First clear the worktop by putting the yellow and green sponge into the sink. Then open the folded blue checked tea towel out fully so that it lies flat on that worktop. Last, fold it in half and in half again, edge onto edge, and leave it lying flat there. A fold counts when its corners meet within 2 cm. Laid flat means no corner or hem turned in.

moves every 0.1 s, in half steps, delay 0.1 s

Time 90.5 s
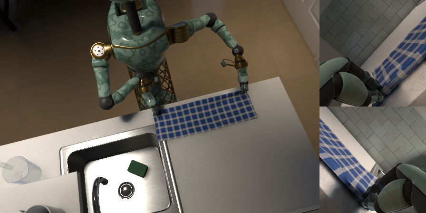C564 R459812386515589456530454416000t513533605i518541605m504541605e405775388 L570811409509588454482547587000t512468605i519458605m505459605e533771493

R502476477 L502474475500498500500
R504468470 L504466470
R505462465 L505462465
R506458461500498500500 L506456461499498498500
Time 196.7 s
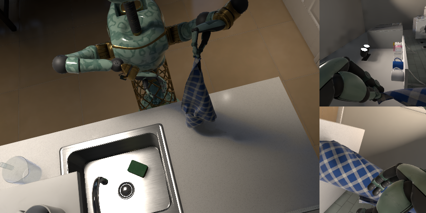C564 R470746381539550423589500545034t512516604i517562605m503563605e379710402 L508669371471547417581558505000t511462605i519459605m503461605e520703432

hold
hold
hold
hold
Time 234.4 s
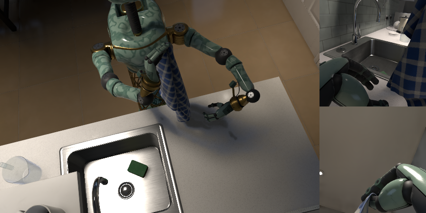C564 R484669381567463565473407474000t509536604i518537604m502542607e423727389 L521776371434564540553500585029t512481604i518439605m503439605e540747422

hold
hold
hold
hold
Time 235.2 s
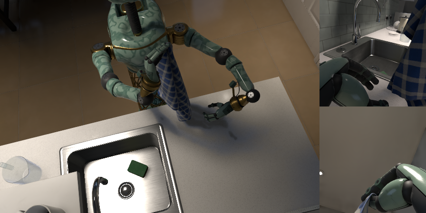C564 R484669381567463565473407474000t509536604i518537604m502542607e423727389 L521776371434564540553500585029t512481604i518439605m503439605e540747422

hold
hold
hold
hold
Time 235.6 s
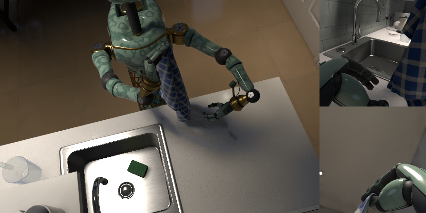C564 R484669381567463565473407474000t509536604i518537604m502542607e423727389 L521776371434564540553500585029t512481604i518439605m503439605e540747422

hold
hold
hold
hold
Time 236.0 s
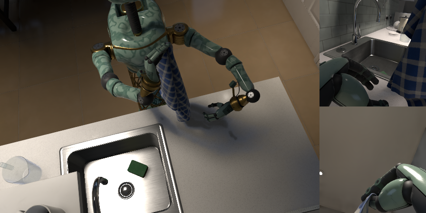C564 R484669381567463565473407474000t509536604i518537604m502542607e423727389 L521776371434564540553500585029t512481604i518439605m503439605e540747422

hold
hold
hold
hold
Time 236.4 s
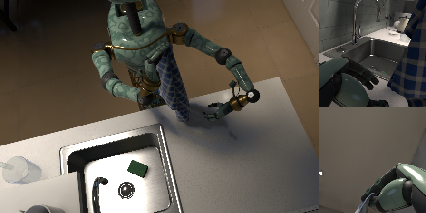C564 R484669381567463565473407474000t509536604i518537604m502542607e423727389 L521776371434564540553500585029t512481604i518439605m503439605e540747422

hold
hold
R493502512498496501500 Lt500499500i500502500m500502500
R492500517495492503500 L492500508500502500500t501493499i500504499
R493500519495492503500 L486502510498508499500t500499500i500502500
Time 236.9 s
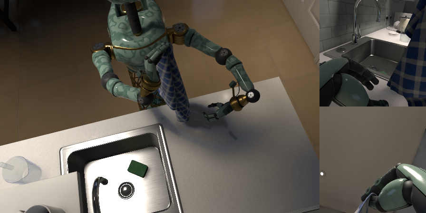C564 R484669382566464566474407475000t509536604i518537604m502542607e423727389 L521776371434564541553500585028t512481604i518440605m503440605e540747422

R493502520495492503500 L480506511498516499500t501490498i500505499m500503499
R491502519495490505500 L477506514498520501500t500502501i500499501m500501500
R490500517495490505500 L477506514498520501500
R491500519493490504500 L477508514498518499500m500499501
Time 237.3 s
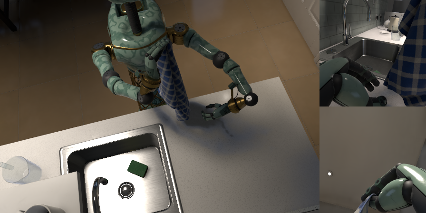C564 R484669385562470572480405477000t509536604i518537604m502542607e424725390 L519777372440564547563502578021t513476604i518443605m503442605e537748418

R492502523493492504500 L476508517498518499500
R494502522495492505500 L478506518496520501500t500501500
R491502521495490505500 L476506519496520501500e446516459
R490502517495492503500 L474506519498516499500e462512473
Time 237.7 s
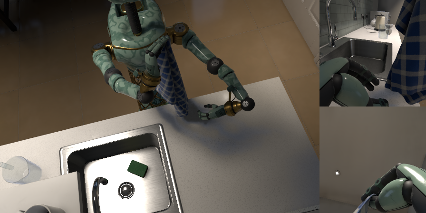C564 R483669388558475578485403480000t509536604i518537604m502542607e427724392 L516779374447566554574504568025t513480605i518441606m503441606e530750412

R490502517494494502500e534502520 L476504519498514499500e483506490
R493502519497494503500e534504520 L478504518498514499500
L482504519498514499500
L486502518
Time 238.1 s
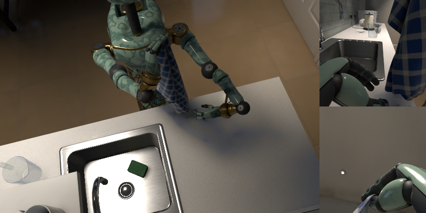C564 R483669390555479581488402483000t509536604i518537604m502542607e432723395 L513780375454567559581504558026t513480605i518441606m503441606e524751408

hold
hold
hold
hold
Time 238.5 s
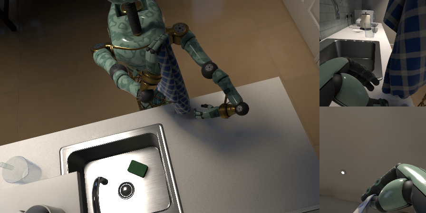C564 R483669390555479581488402483000t509536604i518537604m502542607e432723395 L512781376456567560582504557026t513480605i518441606m503441606e524751408

hold
hold
R490504511e517506508 Le510500506
Re517506508
